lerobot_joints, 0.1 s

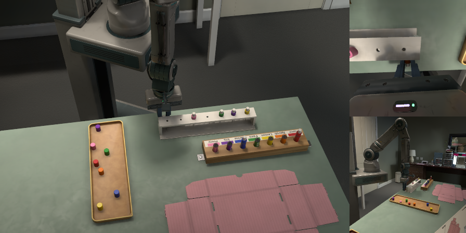R joints 43 41 -3 136 41 3 -30, 290 -239 15, 0 0 -100, -84 -55 0, 15. Torso joints 556. Base. Camera 659 -1085 1091, -24 61 -76, 93 37 0
{"j1.pos": 43.0, "j2.pos": 41.4, "j3.pos": -3.3, "j4.pos": 136.3, "j5.pos": 41.2, "j6.pos": 3.2, "j7.pos": -29.9, "grip.pos": 14, "t1.pos": 556.4, "forward.pos": 0.0, "left.pos": 0.0, "turn_left.pos": 0.0}

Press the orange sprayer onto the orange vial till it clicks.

{"j1.pos": 43.4, "j2.pos": 41.2, "j3.pos": -2.8, "j4.pos": 136.9, "j5.pos": 41.3, "j6.pos": 2.6, "j7.pos": -29.9, "grip.pos": 12, "t1.pos": 556.5, "forward.pos": 0.0, "left.pos": 0.0, "turn_left.pos": 0.0}
